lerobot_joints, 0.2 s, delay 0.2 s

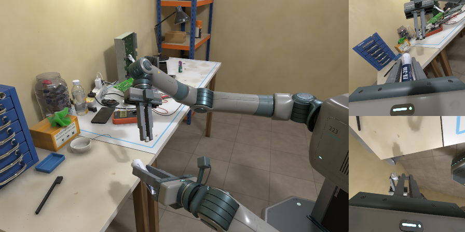R joints 86 38 -40 59 -80 100 -78, 758 -287 139, 19 71 -68, -92 -11 -37, 14. L joints 73 9 -49 70 -90 43 -53, 813 -156 117, 36 -91 -19, -88 -26 -41, 35. Torso joints 368. Camera 956 366 586, -37 -80 -48, -91 42 1
{"right_j1.pos": 85.6, "right_j2.pos": 37.7, "right_j3.pos": -40.0, "right_j4.pos": 59.4, "right_j5.pos": -79.6, "right_j6.pos": 99.5, "right_j7.pos": -78.3, "right_grip.pos": 11, "left_j1.pos": 73.1, "left_j2.pos": 9.5, "left_j3.pos": -49.1, "left_j4.pos": 70.2, "left_j5.pos": -89.7, "left_j6.pos": 43.3, "left_j7.pos": -53.3, "left_grip.pos": 28, "t1.pos": 368.0}

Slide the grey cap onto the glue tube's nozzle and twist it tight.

{"right_j1.pos": 76.4, "right_j2.pos": 37.8, "right_j3.pos": -31.5, "right_j4.pos": 68.2, "right_j5.pos": -71.8, "right_j6.pos": 90.1, "right_j7.pos": -85.7, "right_grip.pos": 8, "left_j1.pos": 70.2, "left_j2.pos": 13.5, "left_j3.pos": -42.2, "left_j4.pos": 71.6, "left_j5.pos": -77.3, "left_j6.pos": 52.4, "left_j7.pos": -75.0, "left_grip.pos": 24, "t1.pos": 368.0}
